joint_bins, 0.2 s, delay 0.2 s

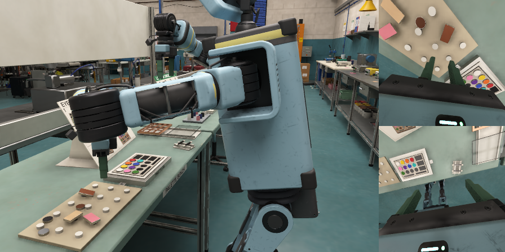R joints 109 40 -66 110 -74 115 -105, 389 -187 356, 0 0 -100, 0 -100 0, 110. L joints 92 50 -92 110 81 -83 90, 430 239 89, 0 -1 -100, 51 -86 1, 34. Torso joints 499. Base. Camera -89 964 467, 30 -92 -26, -95 -31 0

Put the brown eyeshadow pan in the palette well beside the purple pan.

128 128 128 128 128 128 128 255 122 135 125 115 127 137 109 79 128 128 128 128
